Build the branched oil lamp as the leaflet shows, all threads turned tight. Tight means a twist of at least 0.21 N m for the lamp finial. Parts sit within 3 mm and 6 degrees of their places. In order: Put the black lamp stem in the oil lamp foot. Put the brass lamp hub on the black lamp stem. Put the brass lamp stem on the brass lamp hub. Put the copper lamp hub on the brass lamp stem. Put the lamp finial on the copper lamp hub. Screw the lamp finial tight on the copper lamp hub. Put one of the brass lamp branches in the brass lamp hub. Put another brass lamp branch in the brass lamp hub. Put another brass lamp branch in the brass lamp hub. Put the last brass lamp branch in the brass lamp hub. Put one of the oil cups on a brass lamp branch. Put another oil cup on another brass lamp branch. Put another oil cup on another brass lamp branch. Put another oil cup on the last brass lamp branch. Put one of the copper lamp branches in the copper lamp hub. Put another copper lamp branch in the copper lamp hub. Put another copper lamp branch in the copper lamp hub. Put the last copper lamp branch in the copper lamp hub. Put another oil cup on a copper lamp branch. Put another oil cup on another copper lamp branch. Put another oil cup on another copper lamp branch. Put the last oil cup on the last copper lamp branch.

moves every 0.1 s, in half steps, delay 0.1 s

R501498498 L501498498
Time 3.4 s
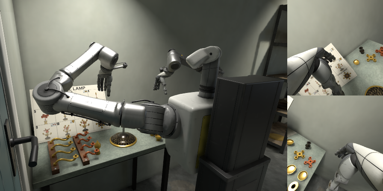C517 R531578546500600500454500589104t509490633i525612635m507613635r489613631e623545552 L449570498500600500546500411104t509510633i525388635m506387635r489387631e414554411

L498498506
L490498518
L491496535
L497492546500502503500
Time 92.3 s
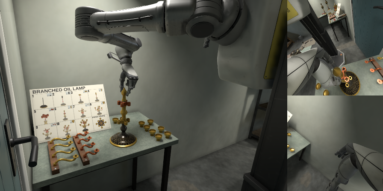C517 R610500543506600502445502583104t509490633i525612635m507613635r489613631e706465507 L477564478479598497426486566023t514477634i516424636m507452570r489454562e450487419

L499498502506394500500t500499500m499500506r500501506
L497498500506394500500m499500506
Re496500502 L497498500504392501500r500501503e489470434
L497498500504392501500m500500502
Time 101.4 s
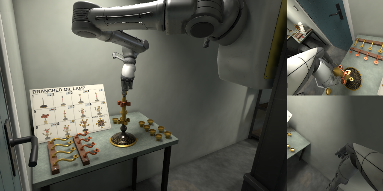C517 R610500543506600502445502583104t509490633i525612635m507613635r489613631e705465507 L477564478492598519487480597022t514476634i516424636m507451568r489454561e449484418

L506498500501396498500t500500499m500502508r500501506
L504498501500396500500t500499500m500500506r500501506
L504500501500396500500m500500505r500501505e494492476
L503498503500396500500m500500502
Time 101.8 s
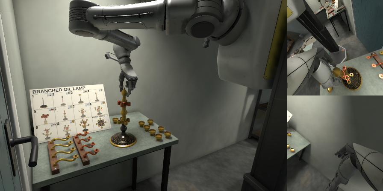C517 R610500543506600502445502583104t509490633i525612635m507613635r489613631e705465507 L477564478480598507420480557024t514477634i516421636m507453578r489456569e448483412

L502498504503396500500m500500502
L502498504503396500500r500500501
L499498502503396500500
L499498502501396498500e494476455
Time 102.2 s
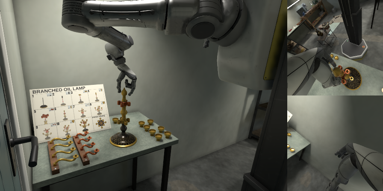C517 R610500543506600502445502583104t509490633i525612635m507613635r489613631e705466507 L477564478479598494402479497023t514477634i516421636m507453580r489456571e447480405

L499498502503398500500
L499500502502404501500
L500500500503412500500
L497498500503418500500
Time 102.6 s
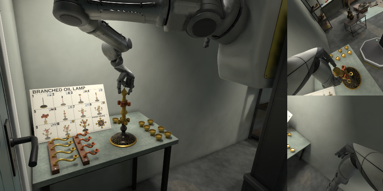C517 R610500543506600502445502583104t509490633i525612635m507613635r489613631e706465507 L477564479488598481427479435023t514477634i516421636m507453580r489456571e446476395

L498498499503424500500
L500500497502428501500
L500500497502428501500
L500498497502424501500
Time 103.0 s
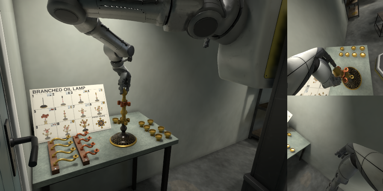C517 R609500543506600502445502583104t509490633i525612635m507613635r489613631e705465507 L476564479499598478471479407023t514477634i516421636m507453580r489456571e446474389

L498498496502422501500
L497498497502416501500
L498500496500408500500
L500500497500402500500e500538518
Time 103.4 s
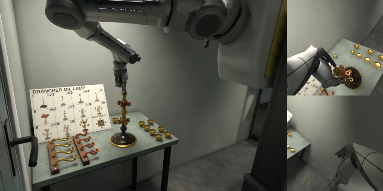C517 R610500543506600502445502583104t509490633i525612635m507613635r489613631e705465507 L476564479510598482526479406023t514477634i516421636m507453580r489456571e446478385

L498500496500398500500
L500498494499398502500
L501500493499398502500e502544549
L502498494499408502500
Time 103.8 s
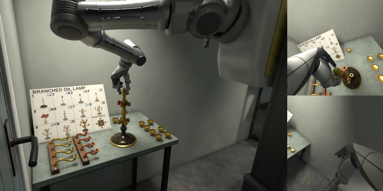C517 R610500543506600502445502583104t509490633i525612635m507613635r489613631e706464507 L476564478521598493581479446023t514477634i516421636m507453580r489456571e446486389

L502498494499422502500
L502496494497444500500
L504498495497464500500
L503498497497480500500
